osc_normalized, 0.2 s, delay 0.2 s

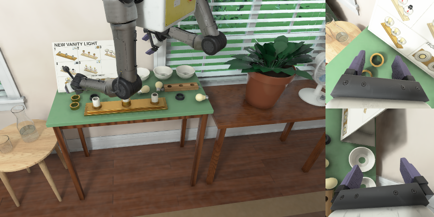R 268 -258 230, 72 19 -67, 64 -56 53, 94. L 463 200 98, 74 -28 -62, -35 -94 0, 68. Base. Camera -544 908 874, 39 -67 -63, -85 -52 2

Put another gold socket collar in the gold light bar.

[0.000, 0.000, 0.000, 0.000, 0.000, 0.000, -1.00, 0.003, -0.001, -0.013, 0.000, 0.000, 0.000, -0.44, 0.000, 0.000, 0.000]
